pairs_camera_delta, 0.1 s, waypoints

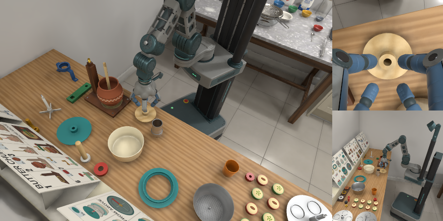R -103 -33 1068, -6 61 79, -1 79 -61, 50, tips 0 -35 157, 35 0 157, 0 34 157, -34 0 158. Base. Camera 921, 7 -61 -79

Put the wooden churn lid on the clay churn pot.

position x=-1 y=+6 z=+8 rotation rx=-0.3 ry=-0.9 rz=-0.9 index index_x=+0 index_y=+0 index_z=+0 middle middle_x=+0 middle_y=+0 middle_z=+0 ring ring_x=+0 ring_y=+0 ring_z=+0
